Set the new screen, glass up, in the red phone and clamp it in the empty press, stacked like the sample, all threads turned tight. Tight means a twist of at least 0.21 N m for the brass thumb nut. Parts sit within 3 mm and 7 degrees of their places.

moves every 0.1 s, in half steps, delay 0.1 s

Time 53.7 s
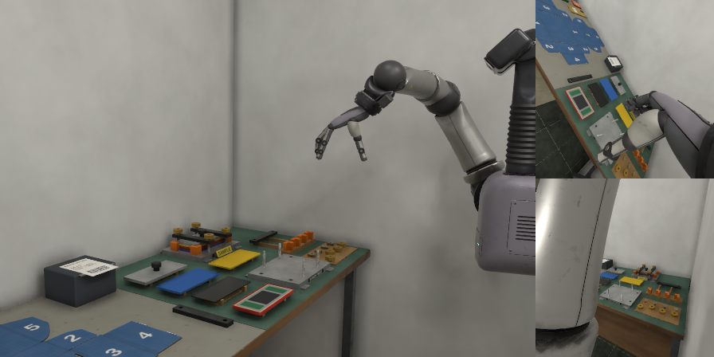C508 R542527522500600500404500527081t513490603i518589604m503590605r489590602e614492573

hold
R500494500
R500482500e500482500
R501464497e500464500
R501446497e500450500
R501434497e501446497
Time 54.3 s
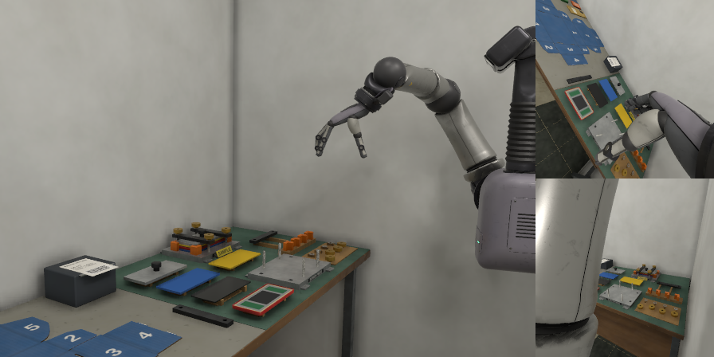C508 R542524522500600500404500527081t513490603i518589604m503590605r489590602e614490573

R501438497e501446497
R501444497e500446500
R501446497e500446500
R500446500e500446500
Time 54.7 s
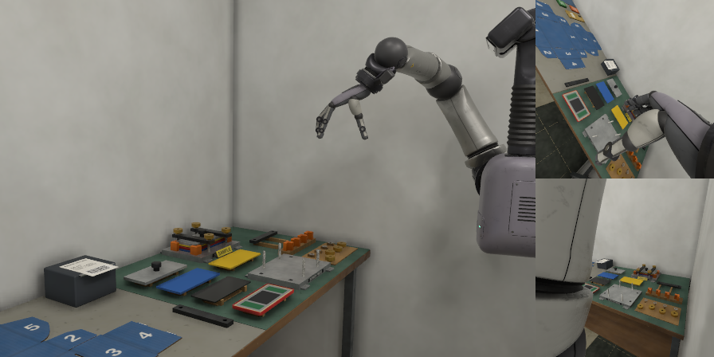C508 R542514522500600500404500527081t513490603i518589604m503590605r489590602e614481573

R500452500e501448502
R500468500e499458503
hold
hold
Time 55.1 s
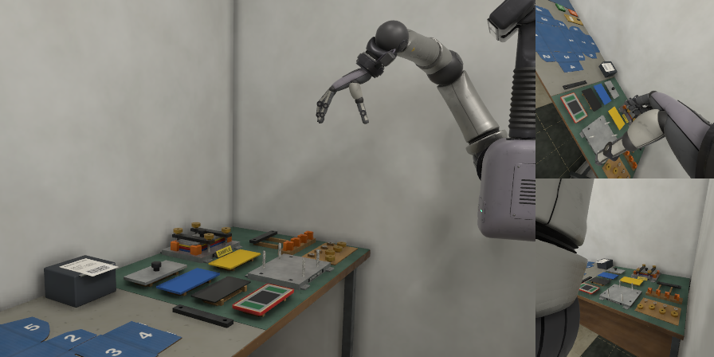C508 R542506522500600500404500527081t513490603i518589604m503590605r489590602e614472573

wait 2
R501498497
hold
B501501501
B506507505
